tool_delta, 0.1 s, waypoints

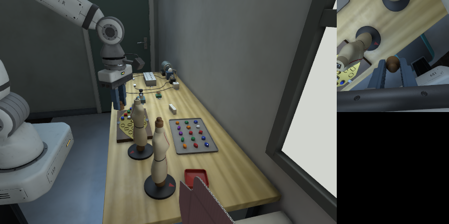R -157 275 572, 0 100 0, -38 0 -92, 24. Base. Camera 562, 1 47 88, 100 -1 0

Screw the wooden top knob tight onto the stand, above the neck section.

R498442469501500467490 B501500500
